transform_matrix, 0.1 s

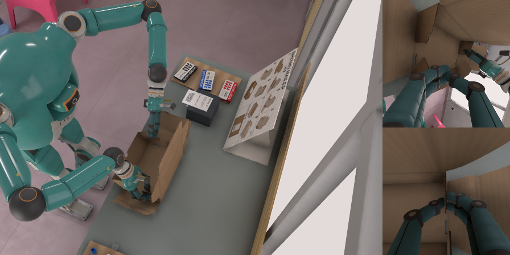R 541 -166 48, 46 1 -89, 2 -100 0, 0, tips 0 -8 144, 12 6 145, -12 5 147. L 471 45 104, 21 -74 -64, 12 -63 76, 0, tips 0 2 143, 12 -2 145, -12 -2 145. Base. Camera 813 -632 1358, -14 52 -84, 93 36 6
right matrix: 0.888 0.018 0.460 0.541 0.016 -1.000 0.009 -0.166 0.460 -0.001 -0.888 0.048; gripper: 0.000; thumb: 0.000 -0.008 0.144; index: 0.012 0.006 0.145; middle: -0.012 0.005 0.147
left matrix: 0.970 0.121 0.212 0.471 0.240 -0.634 -0.735 0.045 0.046 0.764 -0.644 0.104; gripper: 0.000; thumb: 0.000 0.002 0.143; index: 0.012 -0.002 0.145; middle: -0.012 -0.002 0.145
base: 0.000 0.000 0.000

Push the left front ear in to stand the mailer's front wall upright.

right matrix: 0.896 0.018 0.444 0.542 0.018 -1.000 0.004 -0.167 0.444 0.004 -0.896 0.038; thumb: 0.000 0.015 0.131; index: 0.012 -0.011 0.137; middle: -0.012 -0.016 0.136
left matrix: 0.970 0.124 0.210 0.476 0.240 -0.636 -0.734 0.045 0.043 0.762 -0.646 0.096; thumb: 0.000 0.003 0.143; index: 0.012 -0.002 0.146; middle: -0.012 -0.004 0.146
